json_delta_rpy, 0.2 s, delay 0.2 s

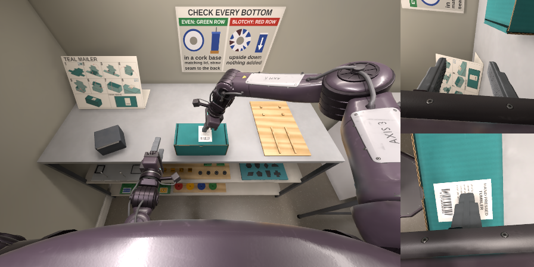R 560 -21 129, 0 31 -95, 100 0 0, 0. L 438 164 180, 98 -1 -18, -18 0 -98, 60. Base. Head 0 54. Camera 129 2 704, 58 0 -82, 0 -100 0

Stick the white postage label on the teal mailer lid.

{"right": {"position": {"x": -1.4, "y": -1.2, "z": -9.1}, "grip": 0.01}, "left": {"position": {"x": -0.2, "y": -1.1, "z": 0.3}}}
